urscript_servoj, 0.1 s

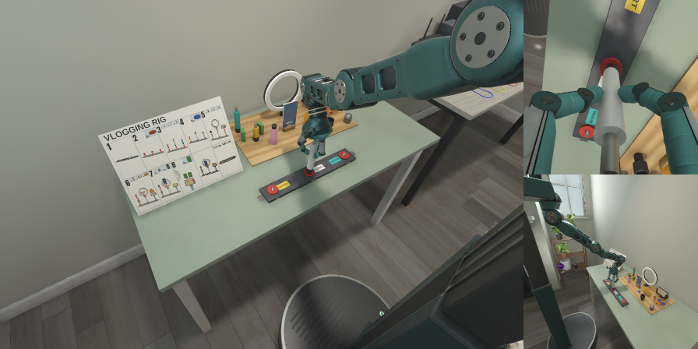R joints 31 43 26 -4 -109 -5, 436 -219 129, -1 0 -100, 90 -43 -1, 19, tips 0 -18 151, 15 9 151, -15 9 150. Torso joints 838. Base. Camera 61 434 846, 46 -47 -76, -72 -70 0
servoj([0.5327, 0.7512, 0.4472, -0.0657, -1.9000, -0.0886])
rq_move(222)
set_thumb([0.000, -0.018, 0.151])
set_index([0.015, 0.009, 0.151])
set_middle([-0.015, 0.009, 0.150])
set_torso([0.838])
set_base([0.000, 0.000, 0.0000])

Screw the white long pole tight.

servoj([0.6023, 0.7088, 0.5375, 0.2005, -1.9167, 0.2937])
rq_move(247)
set_thumb([0.000, 0.002, 0.140])
set_index([-0.009, -0.005, 0.135])
set_middle([0.008, -0.005, 0.134])
